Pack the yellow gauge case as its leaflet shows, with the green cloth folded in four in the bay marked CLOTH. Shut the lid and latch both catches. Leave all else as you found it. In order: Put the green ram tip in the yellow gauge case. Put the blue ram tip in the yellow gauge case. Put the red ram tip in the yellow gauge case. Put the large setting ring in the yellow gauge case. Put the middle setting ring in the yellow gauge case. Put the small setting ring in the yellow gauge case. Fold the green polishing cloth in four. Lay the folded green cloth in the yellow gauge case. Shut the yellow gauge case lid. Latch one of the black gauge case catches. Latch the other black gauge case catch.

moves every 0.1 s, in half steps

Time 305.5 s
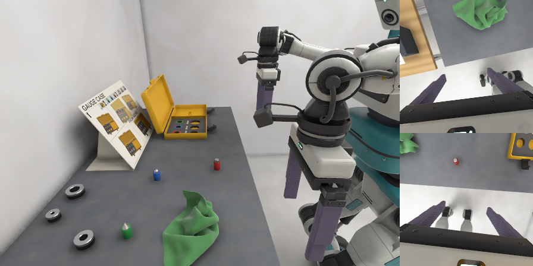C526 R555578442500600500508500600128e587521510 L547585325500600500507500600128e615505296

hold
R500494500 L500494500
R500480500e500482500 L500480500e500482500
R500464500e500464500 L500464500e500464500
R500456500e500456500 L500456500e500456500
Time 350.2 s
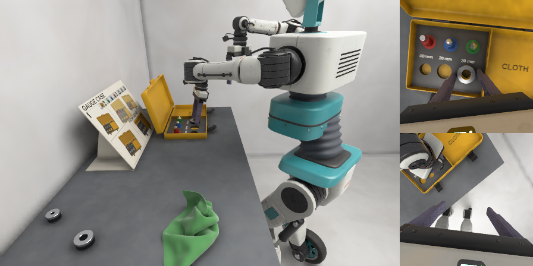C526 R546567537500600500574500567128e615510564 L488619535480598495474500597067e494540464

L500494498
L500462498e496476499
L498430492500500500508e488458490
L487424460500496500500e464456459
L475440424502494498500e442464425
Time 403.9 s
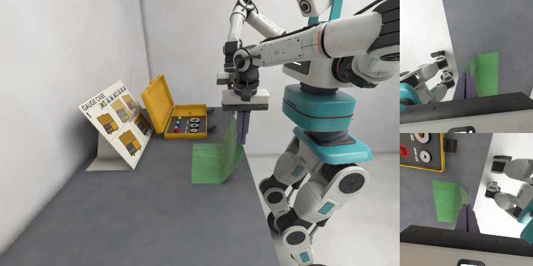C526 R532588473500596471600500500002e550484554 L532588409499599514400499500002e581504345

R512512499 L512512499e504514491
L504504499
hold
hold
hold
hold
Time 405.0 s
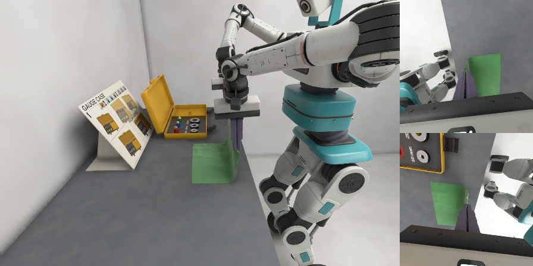C526 R527593473507595471600493501002e545492554 L527594410508599514400508499002e573507349

R443528501501498485500 L447536500500498482500
R443530501501498485500 L447540502500498484500
R443534501499498486500 L451542501501498485500
R445536500499500486500 L455542500499498488500
R451538501501500487500 L459544501500500490500e454532549
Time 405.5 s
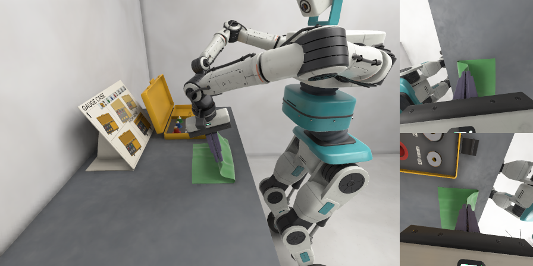C526 R511602473522593471597478503002e536509549 L513605410524596515403525497002e557516362

R455540500502500489500 L463546500500500490500
R459542499500500492500 L467550499500498490500
R461544500500500492500 L469550501500500490500
R463546500500500492500 L471546500498500492500
R465546500500500492500 L475542499499500494500
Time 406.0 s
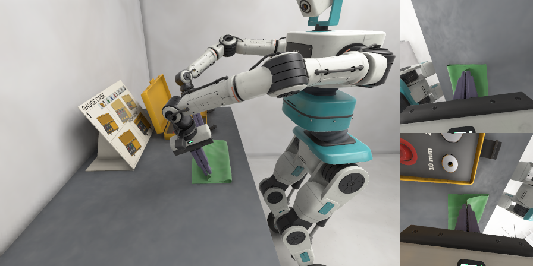C526 R500614473532591472595468503002e531525538 L504618410534593515406535497002e547528376

R467542499500500492500 L484530500499500496500
R471538500501502494500 L490518500500500498500
R480528500501502496500
R488516501
R494506499
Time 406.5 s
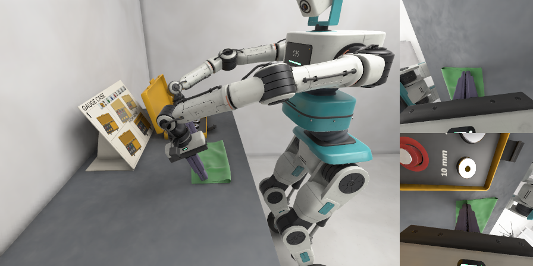C526 R493622473537588472593462502002e531538526 L501623410536592515407537498002e545533381

hold
hold
hold
hold
R500502502500500500512 L500500500500500498512
hold
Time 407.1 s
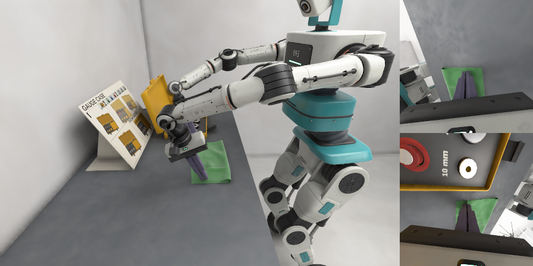C526 R493622473537589472593462502002e531538526 L501622410537592515407537497002e544533381

hold
hold
hold
hold
R498500500 L498498500
R491480506 L491480496
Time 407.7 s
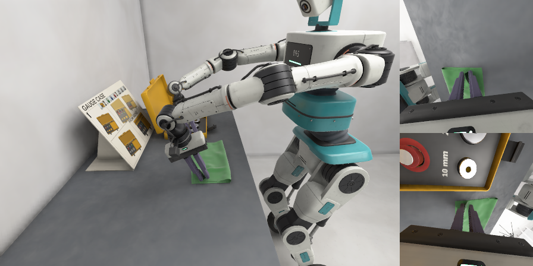C526 R493622473537589472593462502013e531538526 L501622410537592515407538497014e544534382

R484456510500498500536 L485456489500500502540
R490450500499484504500 L495438468500500508540e518450459
R503458485498466511500 L514432446499500515540e543430417
R514468472497454515500 L535432429500502520540e570424390
R521474465498450517500 L548436420501502524523e591434383
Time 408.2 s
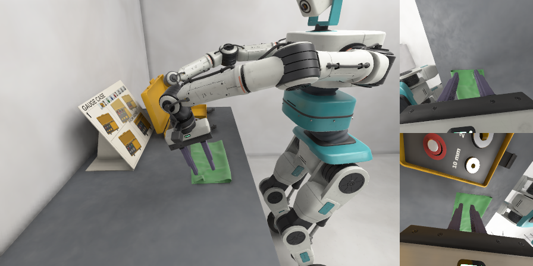C526 R492611471536591478592469524032e530531523 L503607399527595514404527498054e553519366

R523480464498448519500 L552438419501502524500e605448392
R521480465498446519500 L552440421501502524500e612474403
R522480462498448517500e505466474 L547444426501502522500e612502415
R522480460498448517500e506464474 L542448431499502521500
R520480461496448517500 L529462448499502513500
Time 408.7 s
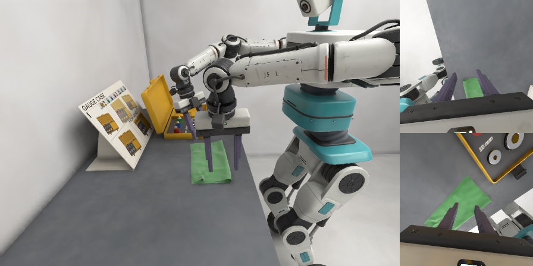C526 R498606461527596493573485567049e532521517 L516590378503599514400503499060e584514341

R520480463498448517500 L518478469499502506500
R518480461498448517500 L507492486
R519480459498448517500 L503498495
R519480459498448517500
R519480459495448515500
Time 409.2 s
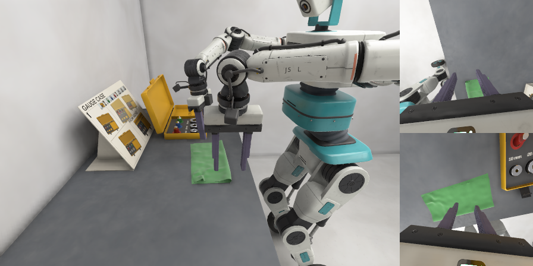C526 R504600450512599500532496595049e534514512 L519587374500599514400500500060e589515338

R518480461497452515500
R515482466497458515500
R511488475498470511500e508482488
R507494486499482504500e506486490
R503496493498492502500e502494498
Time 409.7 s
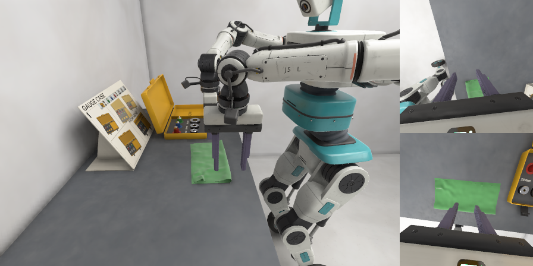C526 R508596442501600500498500600049e536509508 L519587374500599514400500500060e589515338

hold
R500500500500500500500
hold
hold
R500534500500498500530
R498568500500496500500
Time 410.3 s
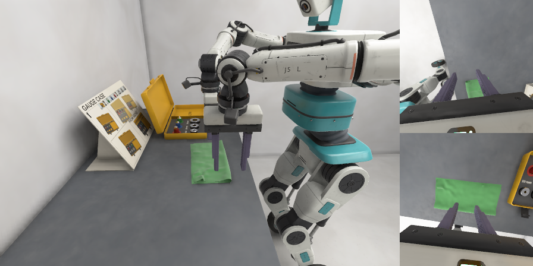C526 R508599441500600500497500600049e536510508 L519587374500599514400500500060e589515338

R498588500500496500500
R498594500500496500500
R500584500500496500500
R498564500
R500542498
